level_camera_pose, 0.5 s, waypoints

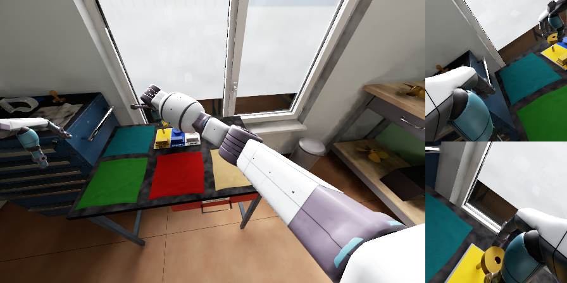R -308 531 692, 0 100 -1, -22 1 98, 50, tips 21 21 153, 30 91 155, 6 91 155. L -593 395 358, 0 100 0, 17 0 -99, 119, tips 21 13 152, 30 -130 154, 6 -130 154. Base. Head -10 45. Camera 1427, 0 71 71, 100 0 0
R423633423500600499478501598050t500500500i500500500m500500500 L352599339500600500517500401119t500500500i500500500m500500500 B500500500 E500500

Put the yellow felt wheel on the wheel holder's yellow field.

R420638423500600500478500598035t501518497i500489498m500494499 E501500
